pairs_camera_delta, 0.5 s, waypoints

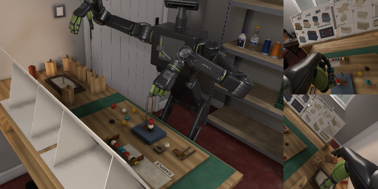R -309 -348 1406, -5 86 50, -61 37 -70, 96, tips 15 -12 123, 21 106 124, 4 106 125, -13 107 122, -28 104 102. L 51 3 1160, -34 73 59, 47 -41 78, 9, tips 17 -29 106, 18 -63 108, 7 -44 63, -10 -42 56, -22 -42 51. Base. Camera 817, 5 -87 -50

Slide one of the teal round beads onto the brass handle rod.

R: position x=-1 y=+0 z=+0 rotation rx=+0.0 ry=+0.0 rz=+0.1 | L: position x=-2 y=+8 z=+5 grip=-9 thumb thumb_x=+0 thumb_y=-3 thumb_z=-2 index index_x=+1 index_y=+7 index_z=-3 middle middle_x=+0 middle_y=+0 middle_z=+0 ring ring_x=+0 ring_y=+0 ring_z=+0 little little_x=+1 little_y=+1 little_z=+1 | base forward=+0 left=+0 turn_left=+0.0
